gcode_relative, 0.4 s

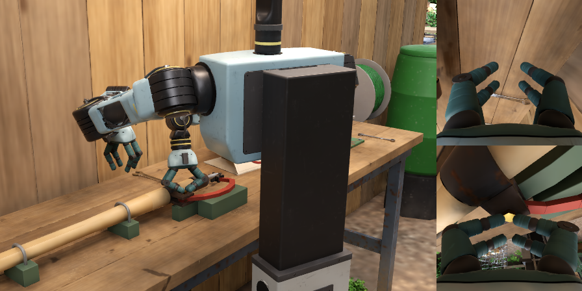R 321 87 76, -32 8 -95, -24 -97 0, 9, tips 18 -13 108, 19 13 107, -19 12 108, -19 -12 108. L 571 178 108, -1 -2 -100, 81 59 -2, 34, tips 19 25 131, 19 -25 131, -19 -25 131, -19 25 131. Base. Camera -994 736 681, 83 -48 -30, -50 -87 0

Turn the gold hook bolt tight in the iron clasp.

T1 G91 G1 X15.3 Y11.7 Z-0.3 A0.0 B-0.2 C-49.9 S7.7
T1 M100 (middle) 0.0 -1.2 -0.1
T2 G91 G1 X0.0 Y0.0 Z0.0 A0.0 B0.0 C0.0 S34.2
